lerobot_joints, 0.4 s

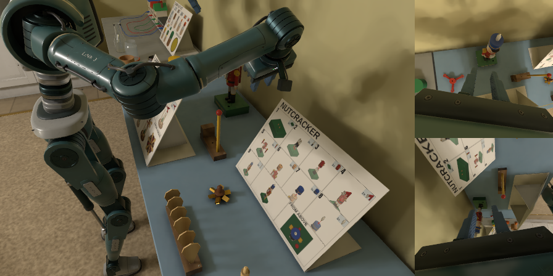R joints 74 60 -55 69 -75 92 94, 542 -375 1140, 17 52 -84, -97 -5 -22, 33. L joints 101 51 -84 103 -97 75 34, 548 191 1205, 50 -19 -84, -36 -93 0, 28. Torso joints 494. Base. Camera 182 -949 1474, 27 74 -62, 94 -34 0
{"right_j1.pos": 74.3, "right_j2.pos": 59.6, "right_j3.pos": -55.2, "right_j4.pos": 69.3, "right_j5.pos": -75.4, "right_j6.pos": 92.2, "right_j7.pos": 93.9, "right_grip.pos": 30, "left_j1.pos": 101.5, "left_j2.pos": 50.7, "left_j3.pos": -84.3, "left_j4.pos": 103.4, "left_j5.pos": -97.1, "left_j6.pos": 75.1, "left_j7.pos": 33.7, "left_grip.pos": 26, "t1.pos": 493.9, "forward.pos": 0.0, "left.pos": 0.0, "turn_left.pos": 0.0}

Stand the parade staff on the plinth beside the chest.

{"right_j1.pos": 73.7, "right_j2.pos": 59.8, "right_j3.pos": -55.3, "right_j4.pos": 69.7, "right_j5.pos": -75.4, "right_j6.pos": 91.6, "right_j7.pos": 93.7, "right_grip.pos": 30, "left_j1.pos": 101.1, "left_j2.pos": 51.0, "left_j3.pos": -84.6, "left_j4.pos": 103.8, "left_j5.pos": -97.5, "left_j6.pos": 74.6, "left_j7.pos": 33.9, "left_grip.pos": 26, "t1.pos": 503.2, "forward.pos": 0.0, "left.pos": 0.1, "turn_left.pos": 0.0}
